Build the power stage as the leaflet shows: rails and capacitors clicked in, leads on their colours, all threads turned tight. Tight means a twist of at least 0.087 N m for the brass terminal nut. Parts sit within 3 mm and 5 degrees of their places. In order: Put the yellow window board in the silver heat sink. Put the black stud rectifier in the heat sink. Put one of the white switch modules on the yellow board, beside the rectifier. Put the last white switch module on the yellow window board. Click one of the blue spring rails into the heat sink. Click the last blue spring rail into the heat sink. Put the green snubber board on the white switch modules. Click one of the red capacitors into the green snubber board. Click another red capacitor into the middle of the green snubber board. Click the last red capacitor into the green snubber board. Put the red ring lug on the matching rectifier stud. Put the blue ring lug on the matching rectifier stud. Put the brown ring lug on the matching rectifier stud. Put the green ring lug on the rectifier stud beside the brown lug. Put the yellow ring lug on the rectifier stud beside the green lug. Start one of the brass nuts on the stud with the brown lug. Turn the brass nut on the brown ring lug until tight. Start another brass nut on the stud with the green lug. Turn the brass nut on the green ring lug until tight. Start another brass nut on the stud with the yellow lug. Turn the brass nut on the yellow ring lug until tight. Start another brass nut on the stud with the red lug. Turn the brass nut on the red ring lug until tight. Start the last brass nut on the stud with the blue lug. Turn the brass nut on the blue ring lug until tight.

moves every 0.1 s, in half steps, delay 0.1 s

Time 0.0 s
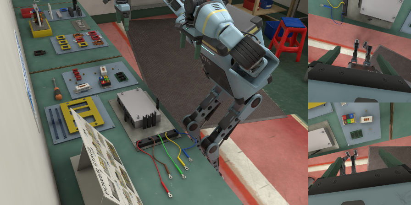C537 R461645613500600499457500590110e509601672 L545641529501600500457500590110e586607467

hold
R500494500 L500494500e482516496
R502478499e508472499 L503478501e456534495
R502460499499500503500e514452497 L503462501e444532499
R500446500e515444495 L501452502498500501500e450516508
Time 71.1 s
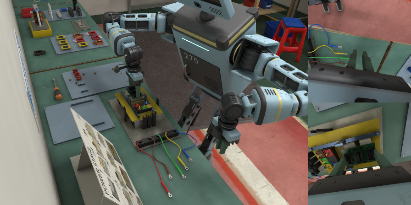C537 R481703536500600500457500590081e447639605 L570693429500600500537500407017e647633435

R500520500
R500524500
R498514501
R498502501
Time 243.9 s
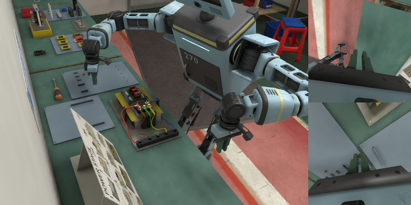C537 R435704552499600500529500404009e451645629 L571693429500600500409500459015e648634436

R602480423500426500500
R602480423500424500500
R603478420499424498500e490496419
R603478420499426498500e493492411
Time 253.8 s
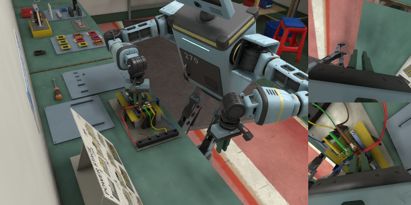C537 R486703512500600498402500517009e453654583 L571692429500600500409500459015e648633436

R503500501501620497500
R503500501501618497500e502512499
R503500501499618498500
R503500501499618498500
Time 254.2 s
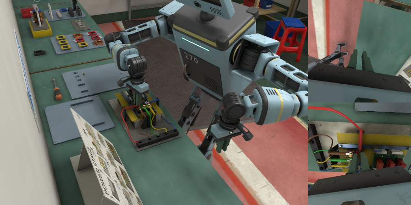C537 R486703512499600499463501593009e454658582 L571693429500600500409500459015e648634436

R503500501499618498500
R503500501499620498500e506516500
R502500499499616498500
R502500499499578498500
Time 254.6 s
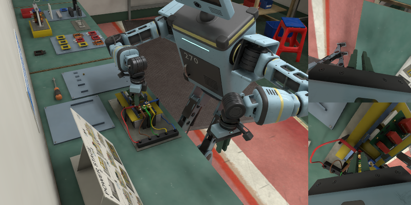C537 R486703512499600499539501592009e455662582 L571692429500600500409500459015e648633436

R502500499499530498500
hold
hold
R502500499498450501510
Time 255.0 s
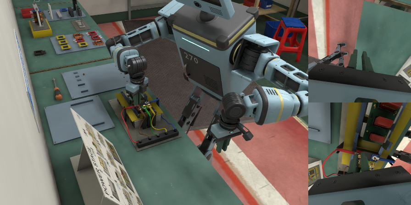C537 R486703512500600499560501580009e455663582 L571693429500600500409500459015e648633436

R502500499498400501505e492480503
R502500499500384500500
R500498500500382500500
R498500501500382500500
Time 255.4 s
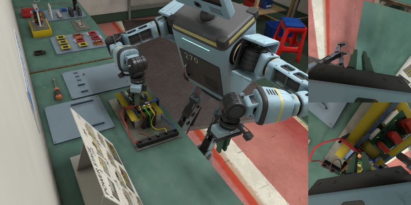C537 R486703512500600499494501600014e454659583 L571692429500600500409500459015e648633436

R498500501501382502500e494480500
R500500500501382502500
R500498500500382500500
R500500500500382500500
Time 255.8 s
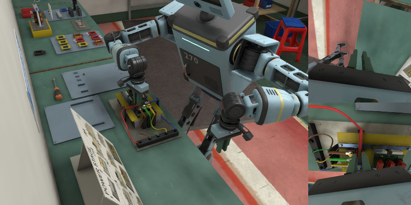C537 R486703512500600499419500558014e453655582 L571693429500600500409500459015e648634436

R498500501499380503500e496480499
R500500500501380502500
R500500500500380500500
R500500500500382500500
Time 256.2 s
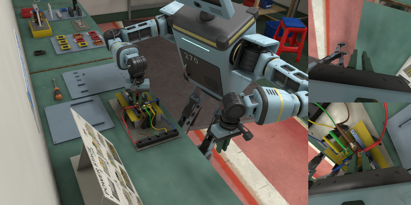C537 R486703512500600499404499472014e452652582 L571692429500600500409500459015e648634436

R500500500501382502500e497484499
R500500500501382502500
R500500500500382500500
R500500500500382500500
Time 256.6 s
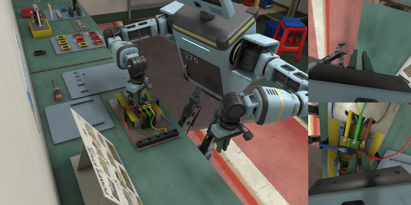C537 R486703512500600499472499404014e452650582 L571693429500600500409500459015e648633436

R500500500498380501500e498484501
R500500500498380501500
R500498500501382502500
R500500500501384502500
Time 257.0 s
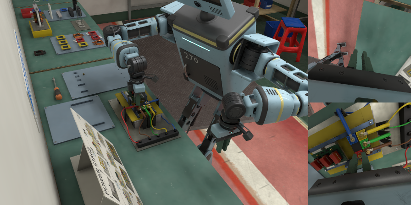C537 R486703512500600499548499412014e452647582 L571692429500600500409500459015e648633436

R500500500500382500500
R500500500500382500500e498488501
R500500500498392501500
R500500500498430501500
